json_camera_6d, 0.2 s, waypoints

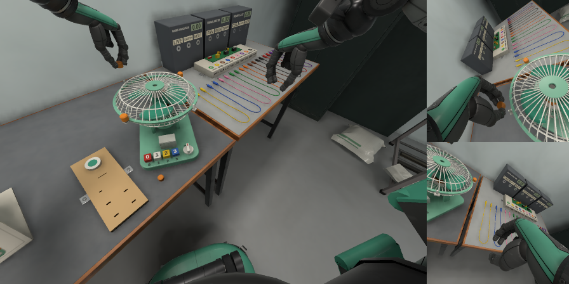R 174 -160 411, -5 63 78, -47 -70 54, 26, tips 15 27 125, 23 68 125, 6 67 126, -10 40 66, -21 39 59. L -272 -230 437, -5 63 77, -36 71 -61, 10, tips 15 -34 124, 24 -59 126, 6 -58 125, -10 -42 58, -21 -41 53. Base. Camera 446, 5 -63 -77
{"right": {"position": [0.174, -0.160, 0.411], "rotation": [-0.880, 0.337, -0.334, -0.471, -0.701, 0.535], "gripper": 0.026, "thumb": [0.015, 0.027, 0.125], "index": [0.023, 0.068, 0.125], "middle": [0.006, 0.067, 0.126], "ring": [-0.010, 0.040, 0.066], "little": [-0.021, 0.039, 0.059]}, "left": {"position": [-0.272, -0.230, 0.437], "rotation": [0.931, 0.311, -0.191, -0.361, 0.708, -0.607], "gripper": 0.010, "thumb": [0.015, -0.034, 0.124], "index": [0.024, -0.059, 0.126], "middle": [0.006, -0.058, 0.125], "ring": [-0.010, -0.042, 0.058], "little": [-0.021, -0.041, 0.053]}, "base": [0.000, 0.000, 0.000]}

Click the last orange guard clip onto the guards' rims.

{"right": {"position": [0.124, -0.141, 0.392], "rotation": [-0.842, 0.389, -0.374, -0.537, -0.674, 0.507], "gripper": 0.026, "thumb": [0.015, 0.027, 0.125], "index": [0.023, 0.068, 0.125], "middle": [0.006, 0.068, 0.126], "ring": [-0.010, 0.040, 0.066], "little": [-0.021, 0.039, 0.060]}, "left": {"position": [-0.272, -0.230, 0.437], "rotation": [0.931, 0.311, -0.191, -0.361, 0.708, -0.606], "gripper": 0.000, "thumb": [0.016, -0.041, 0.122], "index": [0.023, -0.054, 0.124], "middle": [0.006, -0.056, 0.124], "ring": [-0.010, -0.042, 0.058], "little": [-0.021, -0.041, 0.053]}, "base": [0.000, 0.000, 0.000]}
